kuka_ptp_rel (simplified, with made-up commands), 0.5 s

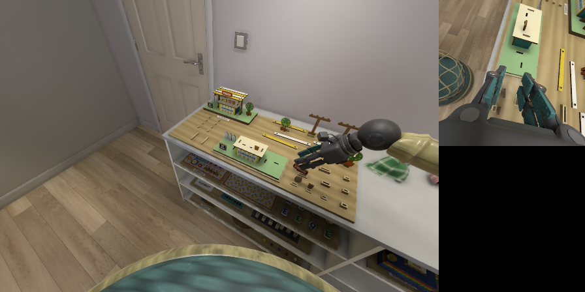R joints 94 77 88 130 99 57 -14, 597 -245 148, 25 51 -82, 90 -44 1, 34. Torso joints 578. Base. Head 9 44. Camera 131 11 630, 71 11 -69, 15 -99 0

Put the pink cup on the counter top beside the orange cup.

PTP_REL {A1 1.98, A2 -2.75, A3 -3.13, A4 -0.21, A5 -6.20, A6 23.40, A7 5.45}
SET_torso({t1 -1.2})
